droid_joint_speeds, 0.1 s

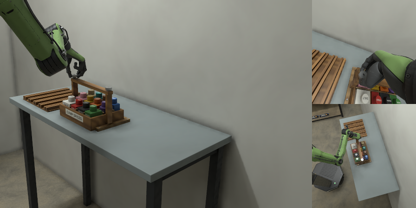R joints 6 30 103 -93 73, 477 -393 181, 9 10 -99, 35 -94 -6, 19, tips 13 28 124, 24 62 125, 6 62 124, -10 42 56. Torso joints 923. Base. Camera -1087 -492 557, 93 -18 -32, -17 -98 4

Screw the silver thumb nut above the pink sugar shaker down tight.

[0.43, -0.15, -0.44, -0.76, 1.12, 0.95, 0.000, 0.000, 0.000, 0.000, 0.000, 0.000, 0.000, 0.000, 0.000, 0.000, 0.000, 0.000, 0.000, 0.000, 0.000, 0.00]
